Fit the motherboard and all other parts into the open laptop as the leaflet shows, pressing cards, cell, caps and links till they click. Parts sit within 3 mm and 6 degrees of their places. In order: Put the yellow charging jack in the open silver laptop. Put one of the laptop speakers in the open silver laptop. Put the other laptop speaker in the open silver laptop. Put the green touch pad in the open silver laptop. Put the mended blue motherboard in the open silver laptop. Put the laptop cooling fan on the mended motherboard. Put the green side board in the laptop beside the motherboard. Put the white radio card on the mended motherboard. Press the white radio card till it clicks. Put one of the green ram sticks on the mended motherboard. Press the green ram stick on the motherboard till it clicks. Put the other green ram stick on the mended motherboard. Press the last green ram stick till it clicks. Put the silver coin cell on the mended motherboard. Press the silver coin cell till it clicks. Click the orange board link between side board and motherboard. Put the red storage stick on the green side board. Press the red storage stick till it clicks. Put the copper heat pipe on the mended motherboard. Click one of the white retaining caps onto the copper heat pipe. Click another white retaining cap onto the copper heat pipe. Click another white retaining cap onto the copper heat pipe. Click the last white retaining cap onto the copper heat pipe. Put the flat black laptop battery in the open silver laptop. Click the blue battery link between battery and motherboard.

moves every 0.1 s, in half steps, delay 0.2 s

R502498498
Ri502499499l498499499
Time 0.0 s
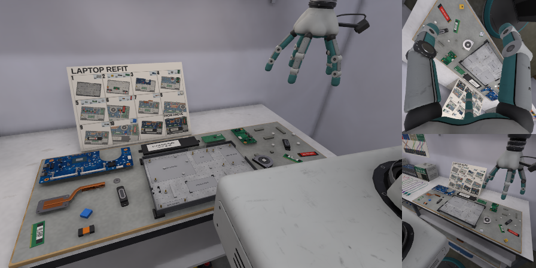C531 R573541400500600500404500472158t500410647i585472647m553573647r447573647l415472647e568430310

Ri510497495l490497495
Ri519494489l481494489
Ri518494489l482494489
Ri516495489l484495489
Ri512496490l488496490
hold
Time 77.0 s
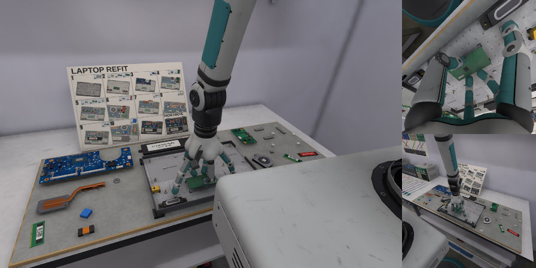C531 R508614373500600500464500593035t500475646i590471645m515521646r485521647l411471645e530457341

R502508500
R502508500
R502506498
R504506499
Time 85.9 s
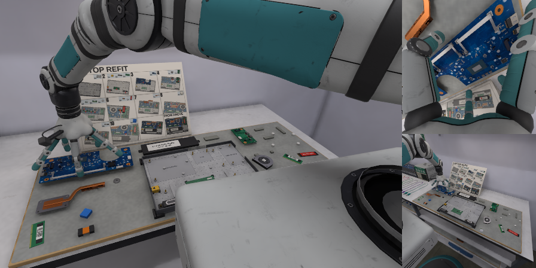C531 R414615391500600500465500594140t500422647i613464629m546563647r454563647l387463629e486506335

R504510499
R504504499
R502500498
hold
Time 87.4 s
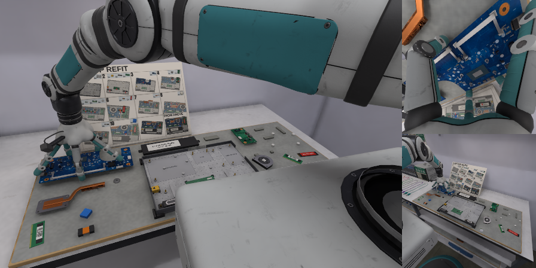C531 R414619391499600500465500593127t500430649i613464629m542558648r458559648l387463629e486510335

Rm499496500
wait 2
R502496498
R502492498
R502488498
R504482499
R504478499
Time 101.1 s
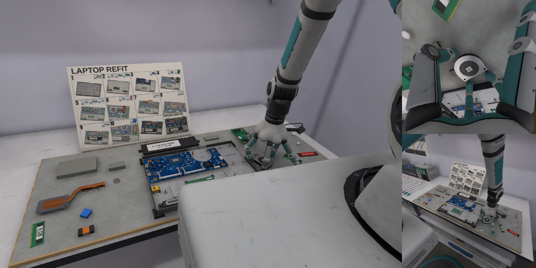C531 R564619404499600500422499437075t500454647i611464631m527537647r474537646l388464630e561467355

hold
hold
Rt500504500i502499498m498497500r501497500l500500499
Rt500507500m496494500r504494500
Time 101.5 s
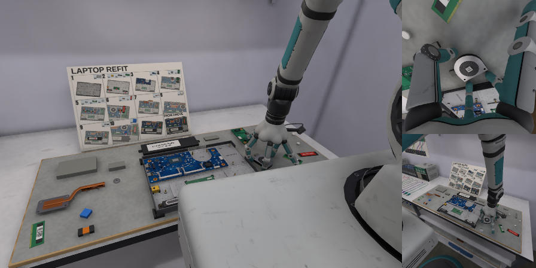C531 R564619404499600500422499437076t500454647i611464631m527537647r474537647l387463629e561468355

Rt500510500m494492500r506492500
Rt500511500m493491500r507491500
Rt500502499m499499499r501499499
Rt500505498i499500501m498497499r501497499l497499498
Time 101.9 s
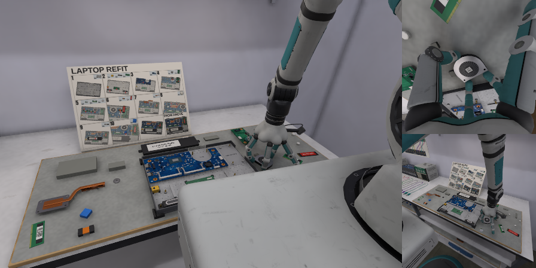C531 R564620404499600500422499437062t500461647i612463630m523532647r477532647l391465633e561468355

Rt500508496i495502504m497495497r503495497l501500500
Rt500509497i492503507m496494498r504493498l504501503
Rt500510497m496493498r504492498l506502505
Ri494502505l506502505
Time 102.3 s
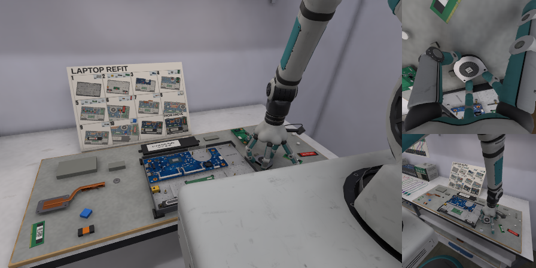C531 R564620404500600500422500437060t500462646i610464632m522531646r478531646l392465633e561468355

Ri494502505m497493498l506502505
Ri494502504l506502504
R500496498i495502504l505502504
R500494498i497501502l503501502
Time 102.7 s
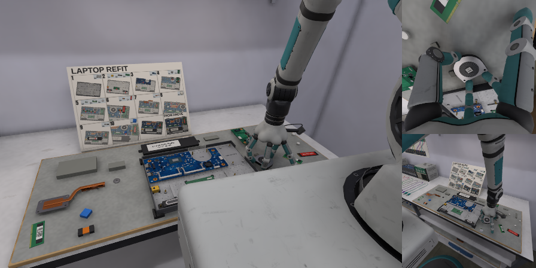C531 R564620404500600500422500437059t500462646i603467638m522531646r478531647l398467638e561468355

R500490498t500509497i497501502l503501502
R502486498i500499500l500500499
R502480500
R500476500
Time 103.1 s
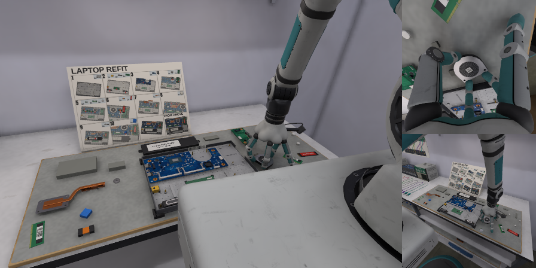C531 R563619404500600500422500437059t500462646i596469642m522531646r478531647l404469643e561467355

R500476498
R501478496
R500482498m498492498r502492497
R500488500
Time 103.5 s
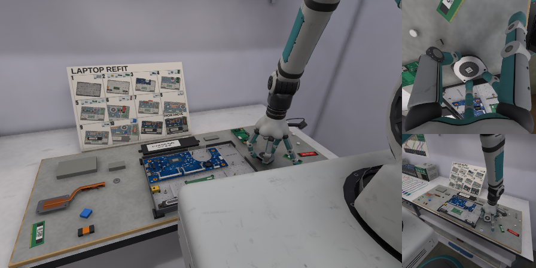C531 R564614404500600500422500437059t500462646i599467640m522531646r478531647l405469643e561464353

hold
hold
hold
hold
hold
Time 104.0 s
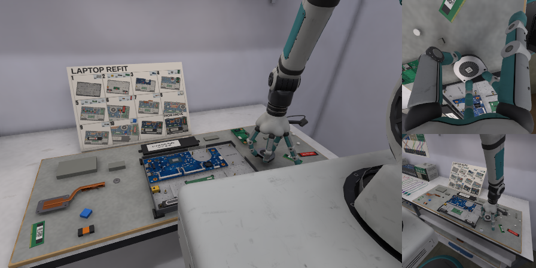C531 R564612404500600500422500437059t500462646i599467640m522530646r478530646l405469643e561462352

hold
R490488498500514500500
R476480498500530500500
R456478499500550500500
R441482500500568500500
R433486501500578500500
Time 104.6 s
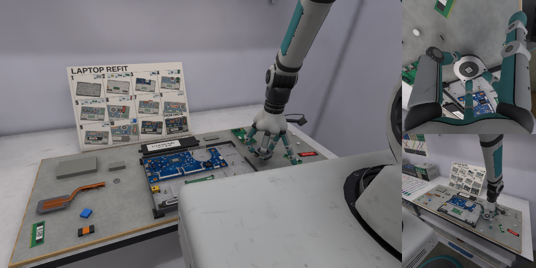C531 R560610404500600500414500450059t500462646i599467640m522530646r478530646l405469643e559461351

R429490500500582500500
R427494500500584500500
R427496502500584500500
R425498501502586500500
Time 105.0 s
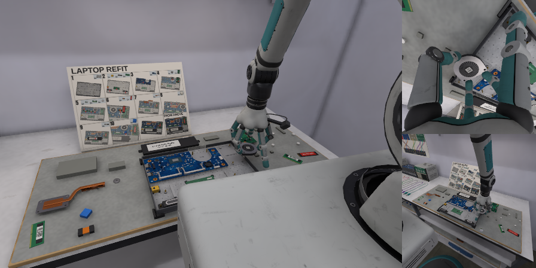C531 R545608405500600500400500505059t500462646i599467640m522530646r478530646l405469643e551459349

R423498501502586502500
R421502501500584502500
R418506502500580502500
R421510501500572500500
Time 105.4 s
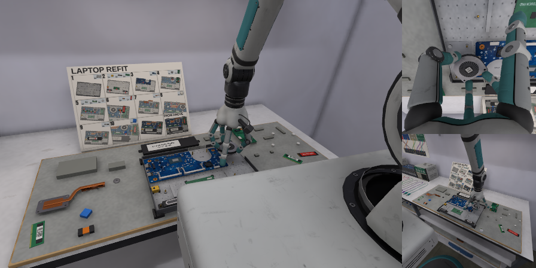C531 R529607405500600501422500563059t500462646i599467640m522530646r478530646l405469643e542460349

R429512502500558500500i500501500m499492498r501493498
R447514499500534502500
R468514499500514502500
R486510500
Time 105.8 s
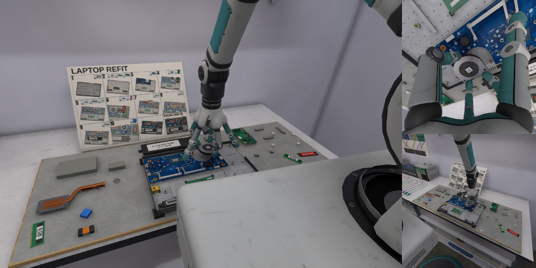C531 R512610406501600500460501592059t500462646i599468641m522530646r478530646l405469643e533464349

R494506499
R500502500502500502500
hold
hold
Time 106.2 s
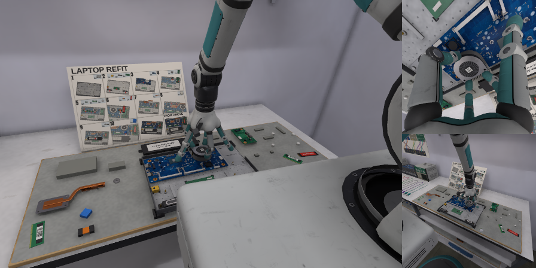C531 R509613406500600500463500593059t500462646i596469642m523530646r478530646l405469643e530467350

hold
hold
hold
R504498499
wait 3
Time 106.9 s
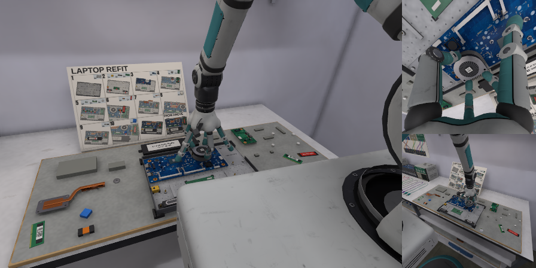C531 R509613406500600500463500593059t500462646i596469642m523530646r478530646l405469643e530467350

hold
hold
Rr500492498
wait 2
R500502500
R500508500500502500500
R500510500
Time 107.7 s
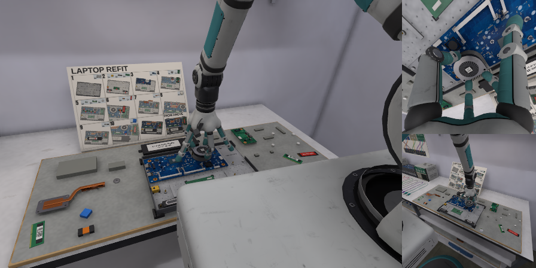C531 R509613406500600500463500593059t500462646i596469642m522530646r478530646l405469643e530467350

R502510500
R502508500
R502508498
R502506498
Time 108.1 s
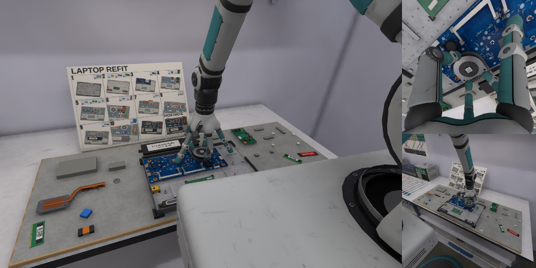C531 R509615406500600500464500593059t500462646i596469642m522530646r478530646l405469643e530469351

R502504498
hold
hold
hold
R502500498500500500500
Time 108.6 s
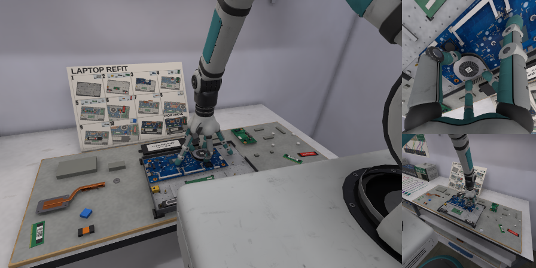C531 R509616406500600500464500593059t500462646i596469642m522530646r478530646l405469643e529470352

hold
hold
Rt500505499i502499499m499496499r500496500l497499498
R502498498t500499500i501500500m500499500r500499500l499500500
R502496498m501500500r500501500
